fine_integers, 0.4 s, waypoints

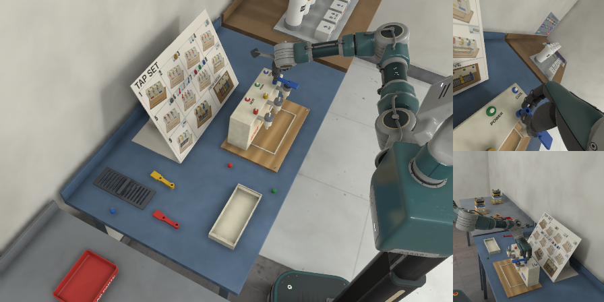R 338 -649 1006, -2 -3 -100, -7 -100 4, 8, tips 16 35 124, 25 56 125, 5 58 125, -10 43 56, -22 42 51. Base. Camera 468 510 2042, 1 -60 -80, -99 -11 7
33845,-64904,100634,31045,-1058,-363,755,1560,3451,12375,2451,5650,12498,540,5761,12466,-1039,4296,5609,-2214,4189,5072,0,0,0

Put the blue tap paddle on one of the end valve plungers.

33789,-64980,100498,31050,-1069,-367,0,1740,5046,11842,2225,4750,12147,577,5081,12169,-1052,4321,5604,-2126,4057,5190,-23,-25,-9
